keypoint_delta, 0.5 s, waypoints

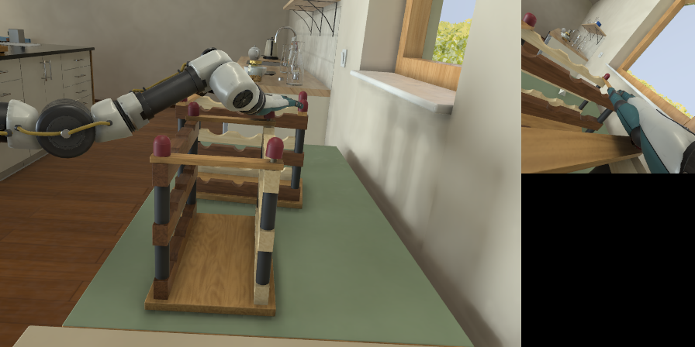R 36 227 982, 25 88 40, 44 -47 77, 30, tips 56 103 75, 27 144 97, 4 153 102, -18 145 98, -40 122 85. Base. Camera 455, 2 32 95, 100 -7 0

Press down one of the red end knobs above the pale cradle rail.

R497530495495497509491501501t501500500i500499500m500499501r500500500 B500500500
